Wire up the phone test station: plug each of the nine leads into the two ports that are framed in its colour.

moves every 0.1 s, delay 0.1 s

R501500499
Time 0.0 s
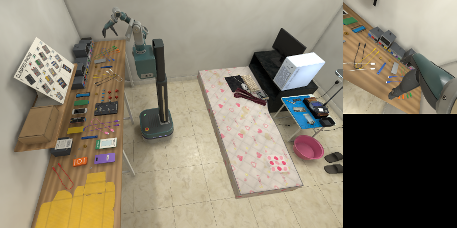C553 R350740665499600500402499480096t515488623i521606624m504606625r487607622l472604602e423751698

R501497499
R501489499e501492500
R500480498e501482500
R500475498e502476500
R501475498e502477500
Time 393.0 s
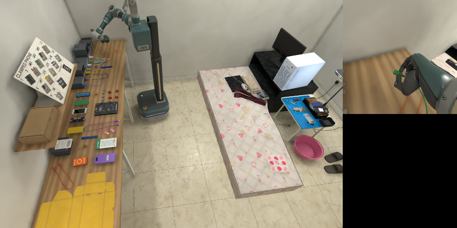C553 R300805743472591530558491581003t519534606i518558608m506545563r490543556l478542550e347724757

R467510502500463501500
R468515501500464501500e510510511
R469520501500466500500
R471523502500471500500
R474522502500477501500e502510501
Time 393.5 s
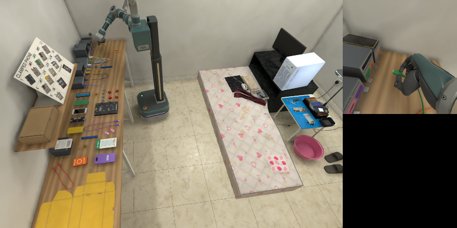C553 R283813743461592509502491600003t519534606i518558608m506545563r490543556l478542550e350727760

R479519500500485501500e500511499
R485514500499492501500e496509496
R493508500e497503497
R498503500t501518489i503483489e499501499
Rt501514492i503487492m500500499r500500499
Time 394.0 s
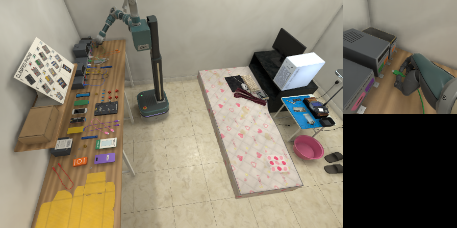C553 R275820743460591503487492599003t519534606i519558609m506545563r490543556l478542550e349730759

Rt500509495i501491495l500501500
Ri502492495
hold
Rm500500501
hold
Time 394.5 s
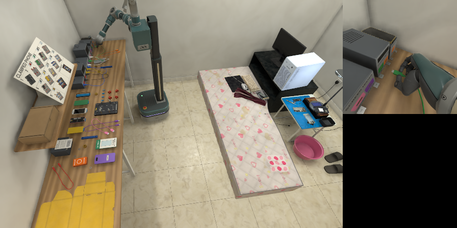C553 R275820743459591503488492599003t519534606i519558608m506545562r490543555l478543550e349730759

hold
R498499499500499500500
R494500498499498500500
R489500497499497500500
R487501497498496499500
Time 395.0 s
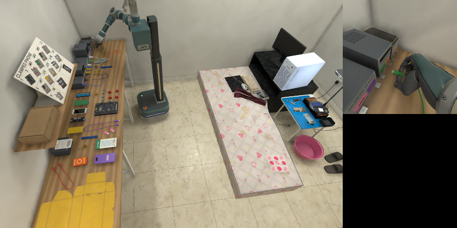C553 R273820743460591501485493599003t519534606i519558608m506545563r490543555l478543550e349730759

R488500497498496499500
R491500498
R496499498499499501500
R499499499
hold
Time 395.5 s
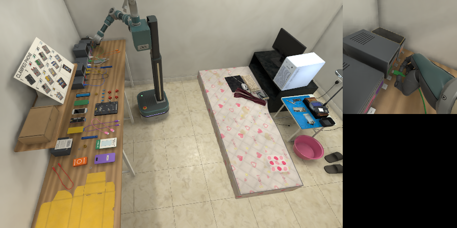C553 R268821742460592497481495598003t519534606i519558608m506545563r490543555l478543550e347731757

hold
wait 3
R500500499500502500500
R498500499500503500500
R496499498500504500500
R496499498500504500500
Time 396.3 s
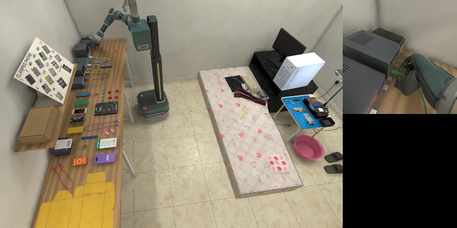C553 R267821742460592498485495599003t519534606i519558608m506545563r490543555l478543550e346731756

R497499498500503500500
R498499498500502500500
R498498498500502500500t503510495i501491495l501499501
Rt503512494i501489494
Rt503514492i502487492
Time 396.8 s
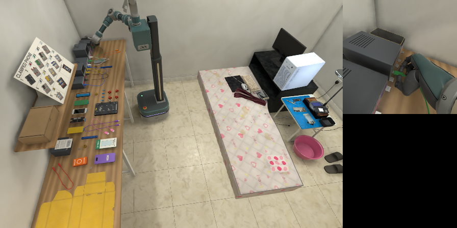C553 R266821742460592500489495599003t518535606i518558609m506545563r490543555l478542551e344731754

R500499499t503516491i502485491
Rt503517490i503484490
Rt504519488i504482488
Rt503519488i502481487
Ri503481488
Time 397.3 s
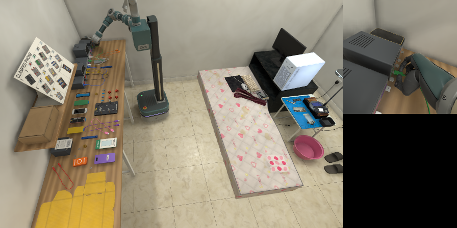C553 R266821741460592500489495599002t518535606i518558609m506545563r490543555l478542551e344731754

Ri504481488
hold
hold
hold
R498498499500501500500t503522485i505479485r500500501
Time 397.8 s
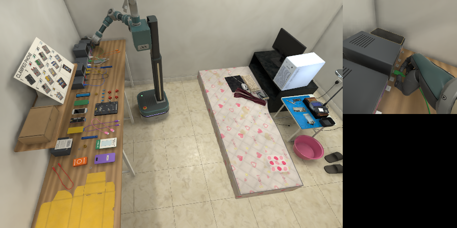C553 R266821741460592500489495599002t519535606i518558609m506545563r490543555l478542551e344731754

R495498498500502500500t504527480i506474480
R494498498500503501500t505528479i507474479
R493498497500503501500i507473479
Ri507473478
R495497498
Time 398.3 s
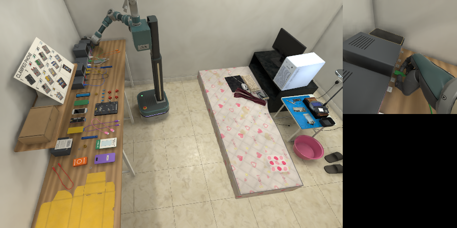C553 R265821741460592502494495600002t518536606i518559609m506545563r490543556l478542551e342732752

hold
hold
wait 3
R499498499t503515491i503484491
R501499500t500499500i500499500
R501500499i500501500
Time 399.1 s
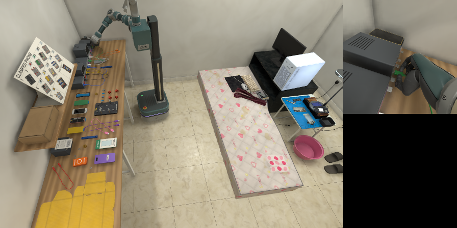C553 R265821742460592502493495600002t518535606i519559610m506545563r490543556l478542551e343732753

R502499499t500498500i499502500
R506499500501498498500t500498500i499503500
R511498502502497497500t500497500i499503499
R514499502503496496500i500504499m500499502r500499501l500499501
R513499501503496497500t500499500i500502499m500499505r500500503l500499504
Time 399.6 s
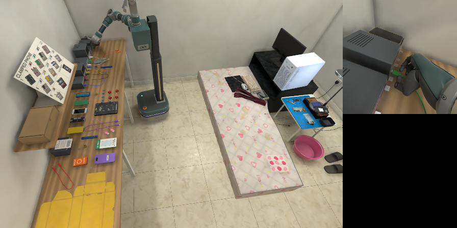C553 R269821742464593503489493599008t517531606i518564609m506545564r490543557l478541552e344731755

R508499501502497498500i500500499m500500506r500498506l500499503
R504499500m500500506r500499503l501499506
Rm500500506r500497504
Ri500499500m500499504r500499505l501499504
Rm500499503
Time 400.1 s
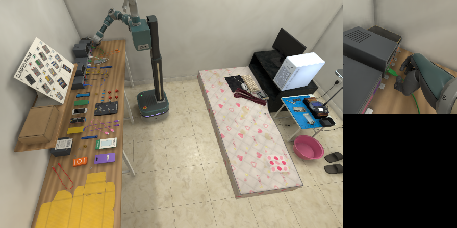C553 R271821742465594503487492599008t518531606i518563608m506544572r490540563l479539558e345731756

Rr500500502
Rr500500501
R501501499499500499500m500500501
R501504499499500497500
R500506499498500496500t500502499i500497498r500500499
R500507499498501495500t500501500i500499499r500501500
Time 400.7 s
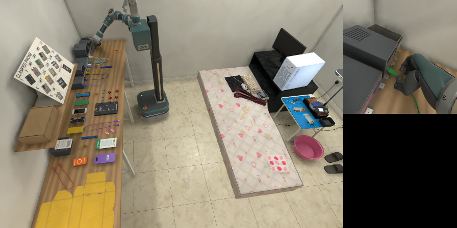C553 R271823742468595502487494599006t518532606i518562608m506543574r490540566l479539559e345731755

R500506499498500495500t500503499i500497498m500500499r500500499e494499494
R501505499499500496500t501505498i501495498m500500497r500500497l500500498
R501502499499500498500t501508497i502492497
Rt500498502i500502502m500501502r500500501l500500501
Rm500500502
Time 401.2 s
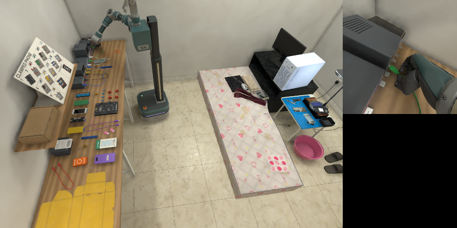C553 R271825742474596499487497599000t518538604i519556605m506543572r490540563l479539558e343731753

Rt499497502i499500502m500500503
Rt500503500i500496500m500500501
Rt500505500i500495500
Rt500505500i501495500
Ri501495500
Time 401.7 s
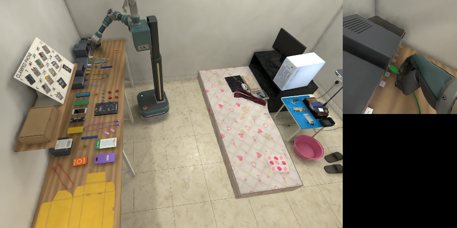C553 R271825742474596499487497599000t518538607i519555608m506543574r490540566l479539560e343731753

Rt500497500i500498500
Rt501503497i501494497m500500499r500500499l500500499
Rt501510493i502489493m500500497r500500497l500500497
Rt502515491i503486491l501500497
Rm500500497r500500497
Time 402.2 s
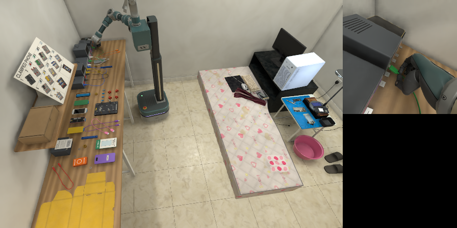C553 R271825742474596499487497599000t518538606i519552607m507543573r490540564l479539558e343731753

Rt501512493i502489493m500500497r500500497l501501497
Rt501509495i502492495m500500497
Rt500506497i501495497m500500497r500500497
R501498499t500504499i501497499m500500497r500501498l500501498
R501495500i501497498m500501498
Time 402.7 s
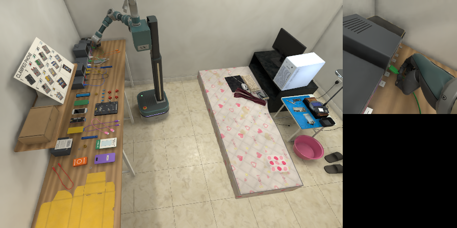C553 R271825742474596499487497599000t518538606i519552608m507543568r491540560l479540554e343731753

R501491500r499501500l499500500
R501490500i500496498m500500501l500500501
R500491499i500496498r500501501
R497493499500501500500m500500502r500500501l501500501
R495496498500502500500r500500502l501499501
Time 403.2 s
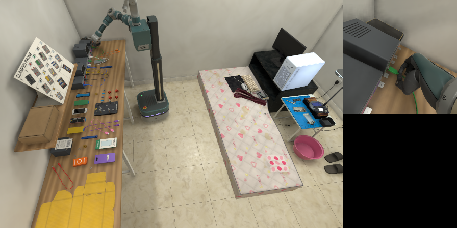C553 R271822742474597499487497599000t517538607i519552608m507544567r490541560l478541554e344730754

R493497496500503500500t502505497i501495497
R492498495500504500500t502506497i501493496
R491498495500504501500t502507496
R489498494500503501500t502508496i502492495r500500499
Ri502491494
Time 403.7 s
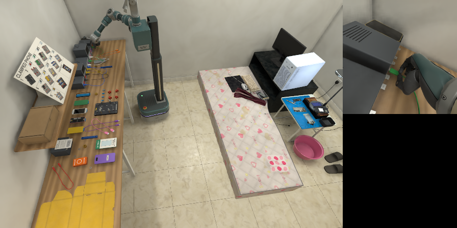C553 R270822742474597502494496600000t516538607i519554609m507544569r490541561l479540555e342731751

Rt502509495i502490494m500500499
R490496496
Rt503510494i502489493r500501499l500501499
hold
R489494494t503511494i502488492m500500499r500501498
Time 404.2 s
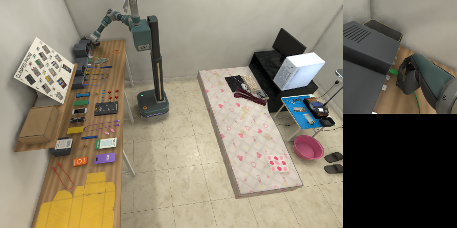C553 R269822742474597502494496600000t516538607i519554610m507544568r490542560l479541554e341731751

R488492493
R488493492t502507496i502490494m500500499l500500499
Rt501504498i501492496
Rt501505498
Rt501505497i502491495r500500501
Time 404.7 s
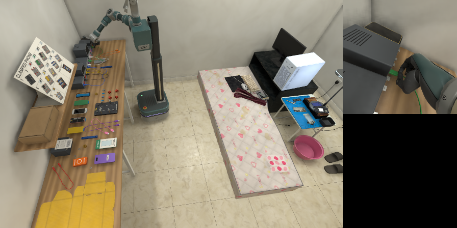C553 R269820742475597502495496600000t517542605i519552608m507544566r490542559l478541553e341730751

Rt501506497
R490499493l501500501
R494499496t501502498i501495497m500500502r500500502
R498499498t501496500i500502499m499501504r500498503l501498503
R500499499t500493501i499506500m499501505r500499503l501498504
R501500499t500494502i499507501
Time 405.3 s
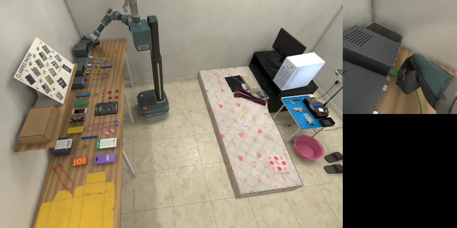C553 R269820742474597501494497600000t518539605i519555607m506545570r490540562l479539556e342730752

R501499500t500496502i499506502m500500502r500500502l500500502
Rt500497502i499505502m500500502r500500502l500500502
Ri499504501
Ri500500499m500499501r500500502l500500501
Rt500498501i500498499m500499501
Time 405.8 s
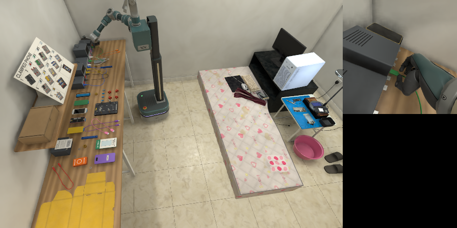C553 R269820742474596501494497600003t518535606i518561608m506545573r490541565l479539559e342730753

Rt500496501i500500499
R502498500t500492501i499505500
R503494500t500491501m500500501
R507487500t500495500
R512480500500501500500t500500499
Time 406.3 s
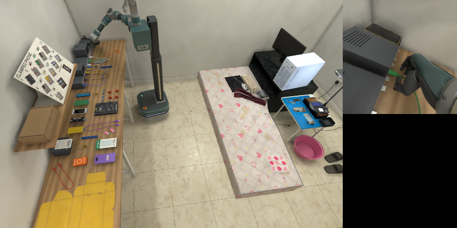C553 R270818742474597501494497600014t517526607i517565608m506544574r490541566l479539559e344729754

R519477501500505500500
R524477501500509500500
R527483499500516500500
R528490497501523501500
R526496496501530501500
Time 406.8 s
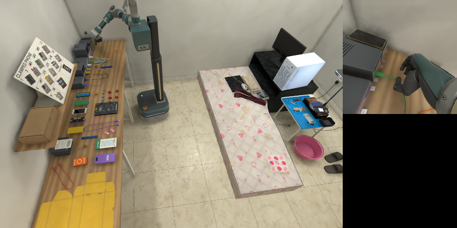C553 R283808743474596509520496598012t518528606i517565608m506544574r490541566l479539559e348726758

R525500495502534501500e486502487
R524502495502535501500e485502485
R524502495502536501500
R524501495502536500500
R524501495502536500500
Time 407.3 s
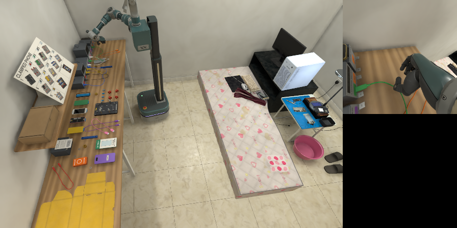C553 R295809741483595527574494568012t518528606i517565608m506544574r490541566l479539559e343728753

R524500494502535500500
R524500495502536500500
R524499496502536500500
R523500496502536499500
R523499496502535499500
